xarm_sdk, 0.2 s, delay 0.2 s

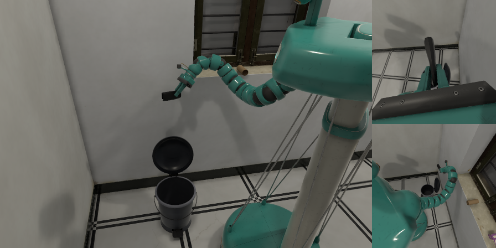R 710 -63 863, 30 65 -70, 86 -50 -9, 15. Camera -69 1003 1457, 47 -71 -52, -83 -56 1
arm.set_servo_cartesian([709.8, -62.6, 862.9, -172.8, -44.9, 55.0])
arm.set_gripper_position(115)

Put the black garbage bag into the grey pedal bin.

arm.set_servo_cartesian([730.5, -35.8, 833.4, -169.6, -41.9, 53.3])
arm.set_gripper_position(113)
